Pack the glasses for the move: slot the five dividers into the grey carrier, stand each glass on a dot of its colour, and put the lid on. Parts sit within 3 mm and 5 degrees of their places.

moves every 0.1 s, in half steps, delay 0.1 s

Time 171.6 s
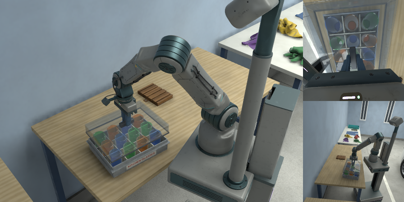C537 R472738516501600499441501581018e513624464

R502514501
hold
hold
hold
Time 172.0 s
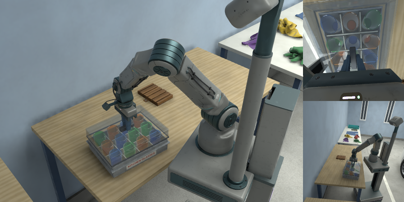C537 R472742516501600499442501581018e511625464

hold
R500504500
R500512500
R500520500
R502522501
R502522501
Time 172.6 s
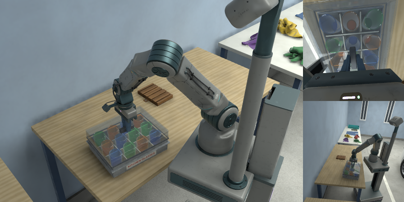C537 R472745516501600499442501581018e509626464

R500520500
R500512500
hold
hold
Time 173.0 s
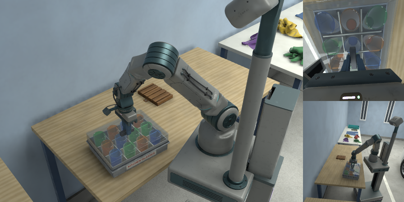C537 R472748516501600499442502581018e507628465

hold
R500502500500500500527
hold
hold
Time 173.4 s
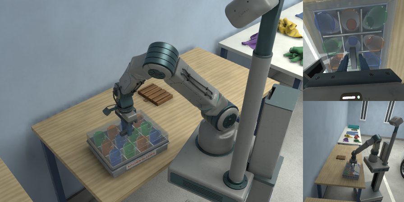C537 R472749516501600499442502581045e507628465

hold
R502492501
R500478500
R500456500
R500430500e548464499
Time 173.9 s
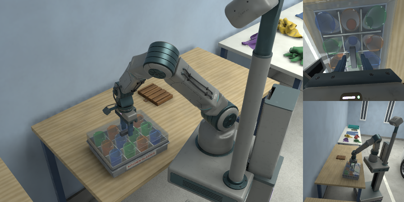C537 R472746516501600499442501581045e510626464

R500412500
R502402501
R502414501500500500535
R500436500
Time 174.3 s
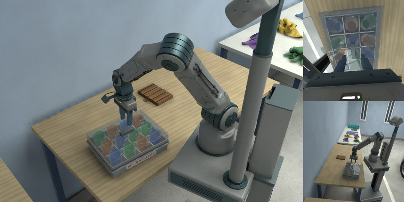C537 R472728516501600499442501581045e522618464

R500464500
hold
R500498500
hold
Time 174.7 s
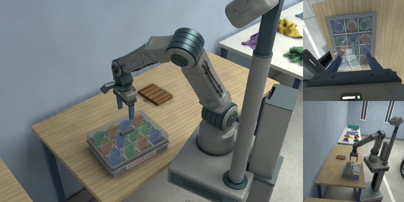C537 R472721516501600499442501581080e525616464

hold
hold
hold
hold
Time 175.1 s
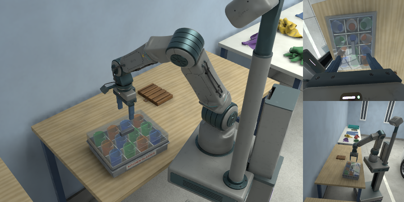C537 R472721516501600499442501581080e525616464

hold
hold
hold
hold
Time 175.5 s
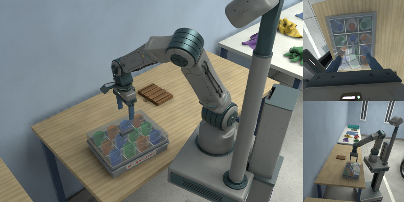C537 R472721516501600499442501581080e525616464

done
